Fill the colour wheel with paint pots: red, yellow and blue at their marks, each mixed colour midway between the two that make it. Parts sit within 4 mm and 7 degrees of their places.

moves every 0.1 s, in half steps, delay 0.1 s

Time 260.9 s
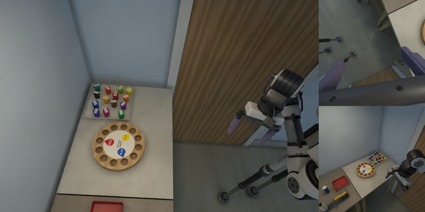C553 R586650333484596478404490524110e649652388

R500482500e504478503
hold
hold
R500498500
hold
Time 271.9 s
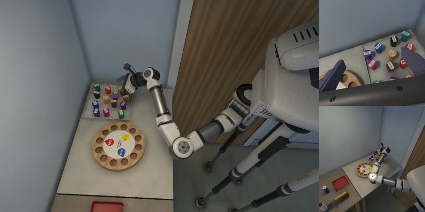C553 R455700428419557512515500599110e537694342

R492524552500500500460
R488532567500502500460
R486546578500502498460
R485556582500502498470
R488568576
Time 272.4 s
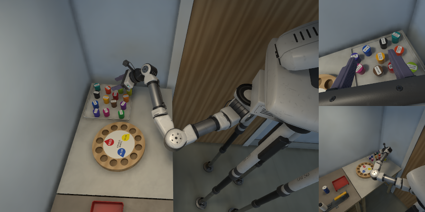C553 R452710445420559513516500599048e530697355

R489572561500502500500
R493568540
R496560523
R498546511
R499532504
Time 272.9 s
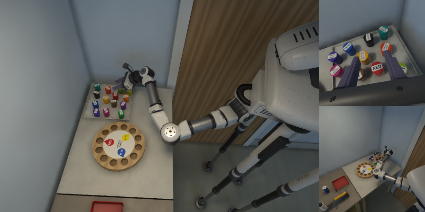C553 R451726455420559514517500599047e528705363

R500516500
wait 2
R500500500
R498502500
R494514501
R488528500498500498500
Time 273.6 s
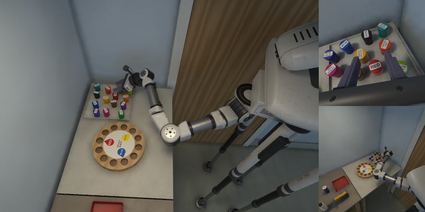C553 R450728455420559514517500599047e529706363

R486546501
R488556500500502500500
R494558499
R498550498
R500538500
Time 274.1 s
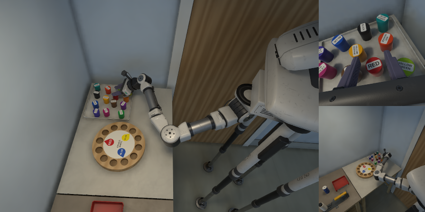C553 R448741455421559514517500598047e530712364

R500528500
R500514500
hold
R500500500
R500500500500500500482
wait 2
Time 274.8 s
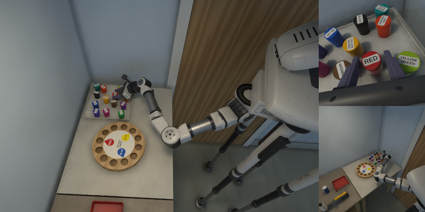C553 R448746455421559514517500598047e531714365

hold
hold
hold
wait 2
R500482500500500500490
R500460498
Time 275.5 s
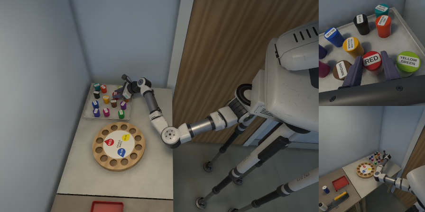C553 R448745455421559514517500598035e531713364

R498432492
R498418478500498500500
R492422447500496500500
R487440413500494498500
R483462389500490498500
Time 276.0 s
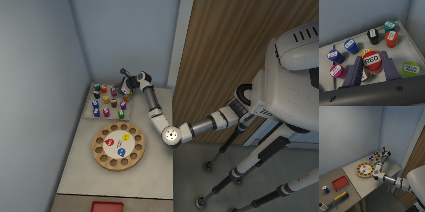C553 R446727445420559512515500599035e531705357

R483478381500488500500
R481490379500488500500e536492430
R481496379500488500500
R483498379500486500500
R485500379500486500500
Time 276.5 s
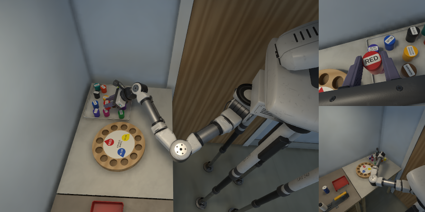C553 R442724414420559504504500600035e540704340

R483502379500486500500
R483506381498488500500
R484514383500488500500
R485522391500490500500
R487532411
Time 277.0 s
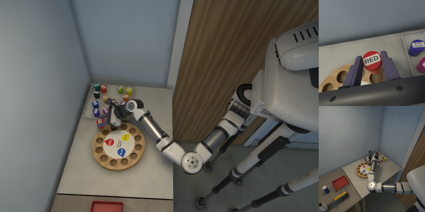C553 R437726384420559495494500600035e551706328

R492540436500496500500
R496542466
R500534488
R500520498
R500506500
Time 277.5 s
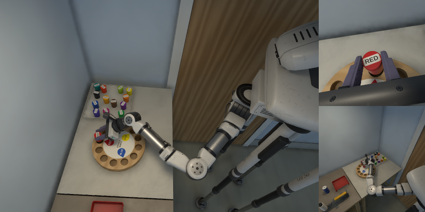C553 R436735375420559493492500600035e555710325

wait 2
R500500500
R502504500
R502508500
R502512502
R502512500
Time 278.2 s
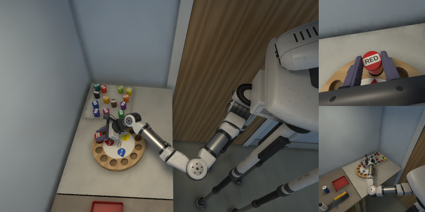C553 R436736376420559493492500600035e555711325

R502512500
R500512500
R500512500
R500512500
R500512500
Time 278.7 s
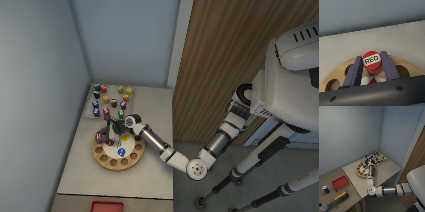C553 R437739376420559493492500600035e556713326

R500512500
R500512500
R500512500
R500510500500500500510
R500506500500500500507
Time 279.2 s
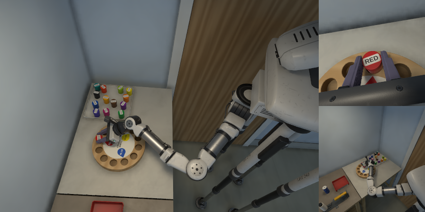C553 R437743376420559493492500600035e556714326

hold
hold
hold
hold
hold
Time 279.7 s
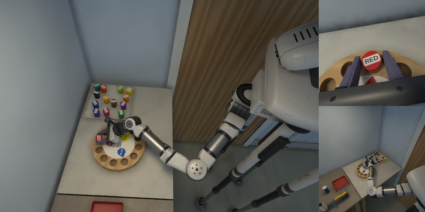C553 R437743375420559493492500600042e556714326

hold
R500482500
R501464504
R506446521500502500500
R515440544500504500505
R524448575500508500500
R533464596500512500500
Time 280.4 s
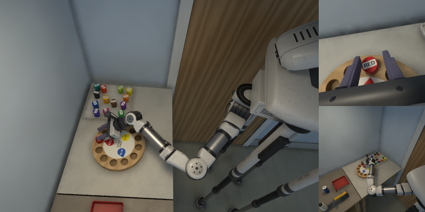C553 R439732381420559495494500600043e553709327

R537480609500516500500
R537490609500516500500
R538496611500518500500
R538500613500518500500
R540500613500520500500
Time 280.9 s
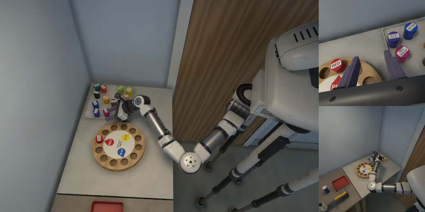C553 R448728409420559506508500600047e546708334

R540500613500520500500
R538500611500520500500
R538502613500520500500
R539502611500520500500
R539504611500518502500
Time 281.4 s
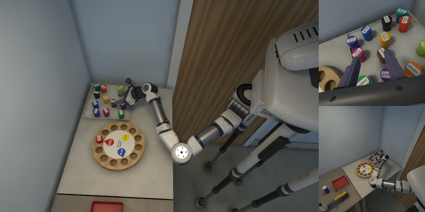C553 R458728438422559520525500597047e538709345

R537510607500516502500
R536516601500514500500
R530522582500510500500
R524524563500506500500
R514528540500504500500
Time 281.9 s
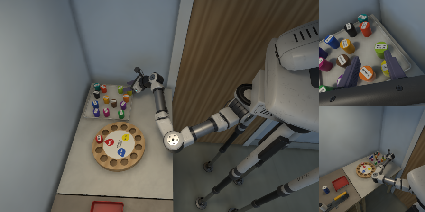C553 R467732462424559529536501593047e531711359

R506526521
R503518507
hold
hold
hold
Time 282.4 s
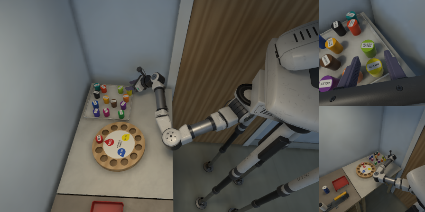C553 R469736467425559530537501593047e531712361

hold
hold
hold
R498498498
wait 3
R500522500
R500542498
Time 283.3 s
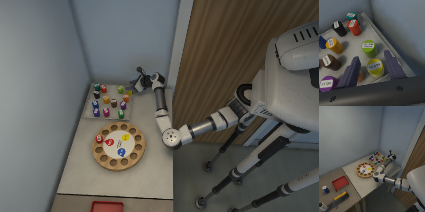C553 R469736466425559530537501593047e531713361

R500550498
R500540500
R502524502
hold
R500500500
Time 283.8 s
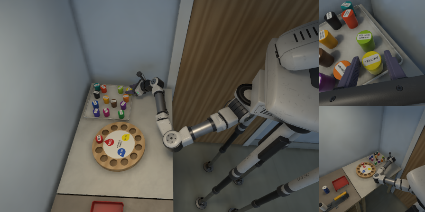C553 R469745466425559530537501593047e533717361

R500500500502500500482
hold
hold
hold
hold
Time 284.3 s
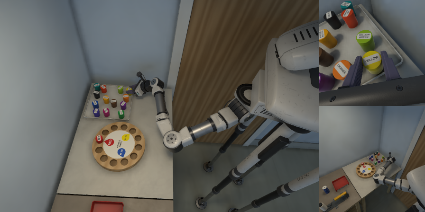C553 R469745466425559530537500593035e533717361

hold
hold
R500500500500500500490
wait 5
R500482500
R500462498
R501438494
R503424483
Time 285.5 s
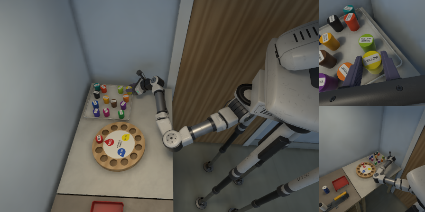C553 R469739466425559530537500593035e532714360

R505424454500496500500
R509438421500490500500
R513458398500486500500
R515474389500484500500
R517488385500482500500
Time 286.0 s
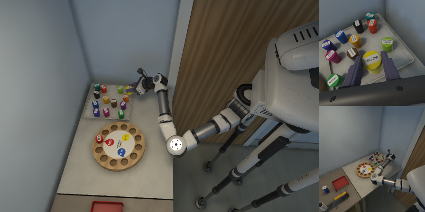C553 R471725446423558524530500595035e537708346

R516496383500480500500
R516500383500480498500
R516502383498480498500
R517506385498480500500
R517510385500480500500
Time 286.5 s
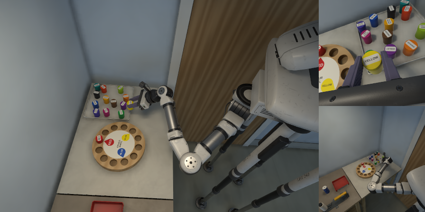C553 R476724416420559510513500599035e553710327

R515516389500484500500
R515524399500486498500
R512534422500490500500
R508542446500494500500
R505542473
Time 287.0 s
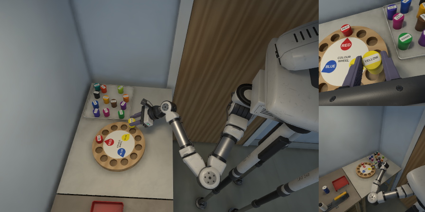C553 R479731394419559502502500600035e571714316

R502532489
R502518500
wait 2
R500500500
hold
R500504500
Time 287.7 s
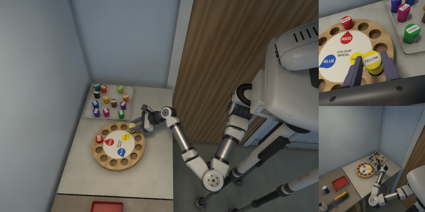C553 R479736392419559502502500600035e573716315

R502506500
R502510500
R500510500
R500512500
R500512500
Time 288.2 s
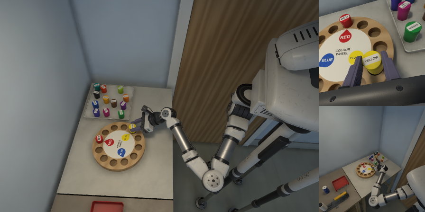C553 R479738393419559502502500600035e574717315

R502512500
R500512500
R500512500
R500512500e503510504
R500512500e505514503
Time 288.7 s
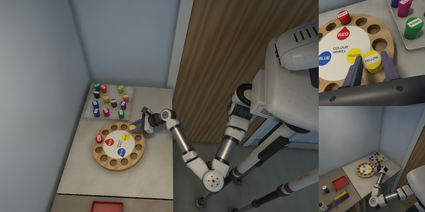C553 R480741392419559502502500600035e575719316

R500512500500500500510
R500508500500500500507
hold
hold
hold
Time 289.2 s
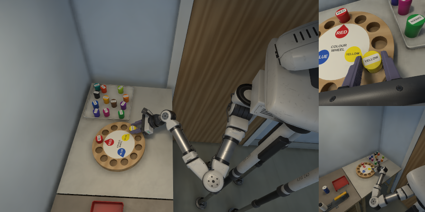C553 R480743392419559502502500600043e575720316

hold
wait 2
R500480500
R496460503
R480444514
R459440528500498500504
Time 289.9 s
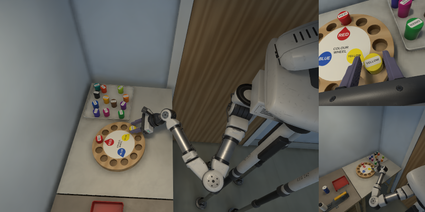C553 R479738393419559502502500600042e572717316

R434450547
R416466563
R407480569500498500500
R405488569
R405496569500498502500
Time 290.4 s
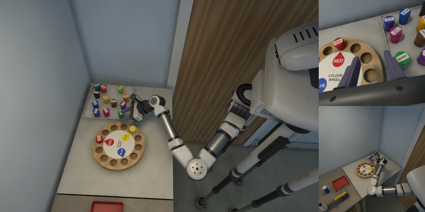C553 R460728407419559500500500600046e549710331

R405498569498498502500
R406502571
R406502571500498502500
R407508567
R412512562500498500500
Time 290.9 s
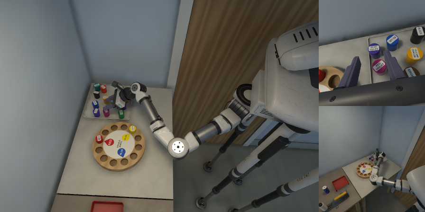C553 R436728425419559499498500600046e532705354

R427520553
R443526541
R462528526
R478526512500500502500
R493518503
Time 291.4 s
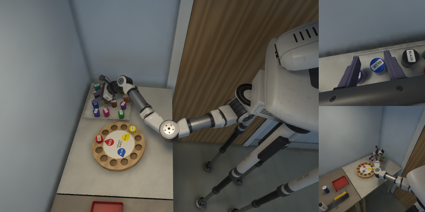C553 R421734436420559498498500600046e527705369

hold
R500502500
hold
R500504500
R500516500
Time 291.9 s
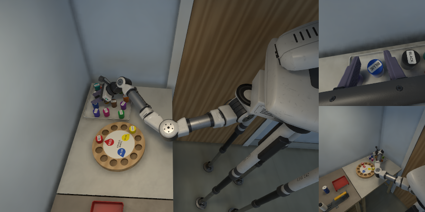C553 R420736436419559498498500600046e527706369

R498528500
R498538500
R500540498
R500534500
R500526500
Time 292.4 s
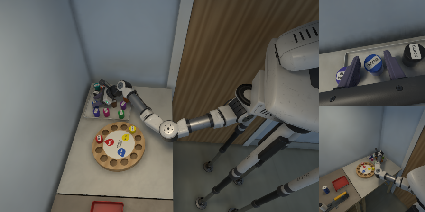C553 R420744436419559498497500600046e528710370

R500514500
hold
hold
R500500500500500500483
hold
hold
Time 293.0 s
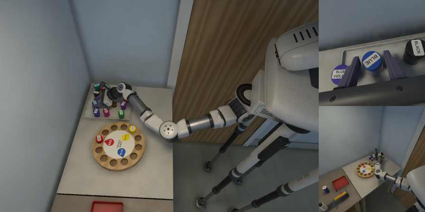C553 R420746436419559498497500600041e528711370

hold
hold
hold
hold
R500500500500500500490
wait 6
R500482500
R502460500
R505432493
R511418484500498500500
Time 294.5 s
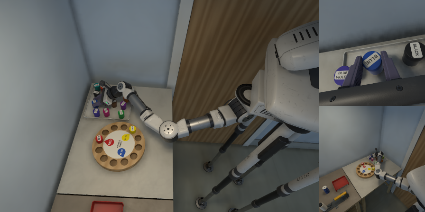C553 R420741436419559498498500600035e527708369

R526424454500496500500
R543440427500494500500e520476423
R553462404500494500500e535490404
R558478397500492500500
R559492395500490498500
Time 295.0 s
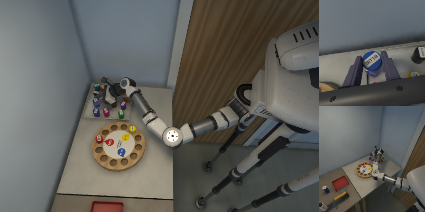C553 R429725420419559495494500600035e533704350

R561496395500488498500
R561500395500488498500
R561502395500488500500
R561504395500488500500
R563504394500488500500
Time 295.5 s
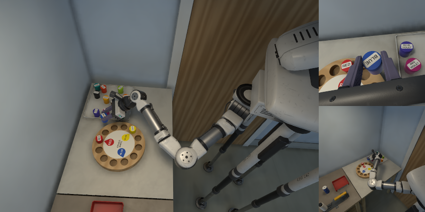C553 R445724393420559487484500599035e549707330

R561502395500488498500
R561502393500488498500
R561506393500490498500
R561508395500490500500
R560514401500492500500
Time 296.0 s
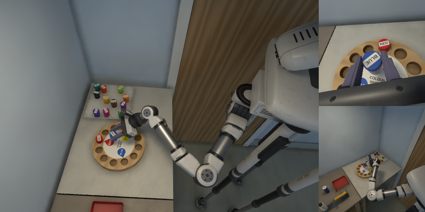C553 R461725366422559480475500597035e571711314

R556522408500492500500
R543534427
R530542445500496498500
R517540470
R508534488
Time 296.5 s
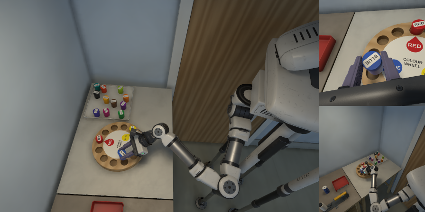C553 R472732347423559475470501595035e589716309

R502520498
R500508500
hold
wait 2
R500502500
R500506502
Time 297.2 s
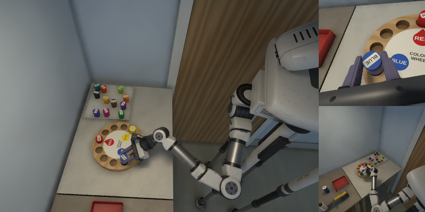C553 R472736346423559475470501595035e590717309

R500512502
R500512500
R500512500
R500512500
R500512500
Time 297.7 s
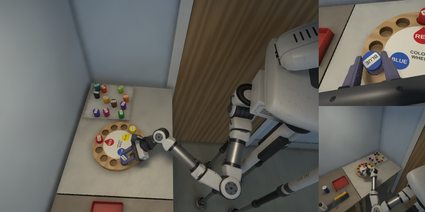C553 R472738347423559475470501595035e590718310

R500514502
R500512502
R500512502
R500512502
R500512502502502500510
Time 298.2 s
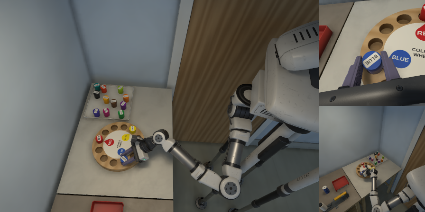C553 R472741346423559475470501595035e591720310

R500508502502502500507
hold
hold
hold
hold
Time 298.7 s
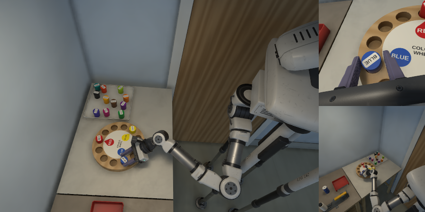C553 R472743347423559476471500596042e591720310

hold
hold
R500482500
R500464502
R497446519
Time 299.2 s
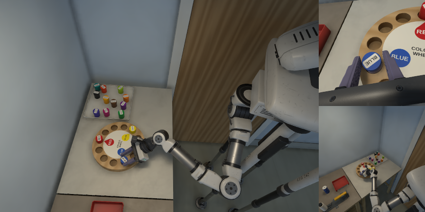C553 R472739347423559476470500596042e590719310

R496442544500504500506
R492450575500510500500
R490464598500514500500
R491478612500518500500
R489488614500520500500
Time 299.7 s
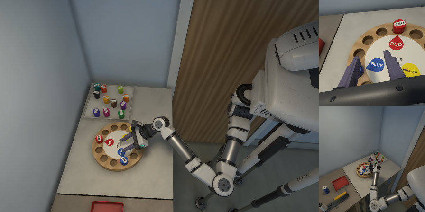C553 R471729366421559483479500598048e577713312

R490494616500522502500
R490498616500522502500
R492500618500524500500e440502538
R492500616500526500500e441502542
R492500618500526500500e441500544
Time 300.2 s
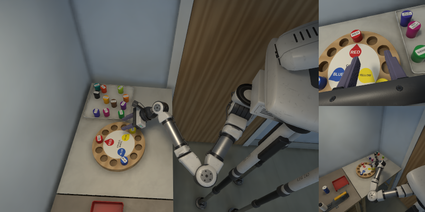C553 R468728396419559499500500600048e562713321

R490500616500526500500
R490500616500524500500
R492500616500524500500
R494502617500522500500
R494506615502522500500
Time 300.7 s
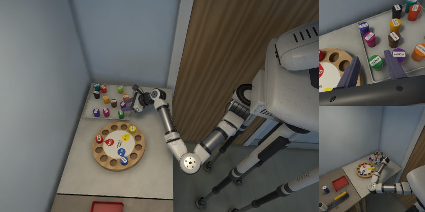C553 R466728426421559516521501598048e546711335

R492510609502518500500
R493516601500516500500
R496522584500512502500
R496528564500510502500
R497528539
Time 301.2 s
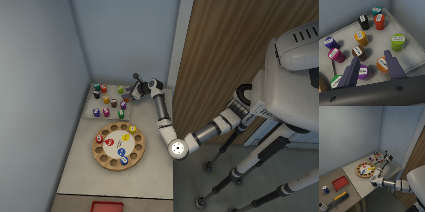C553 R465733450424559526533500594048e537712349

R500526520
R502516508
hold
hold
R498520498
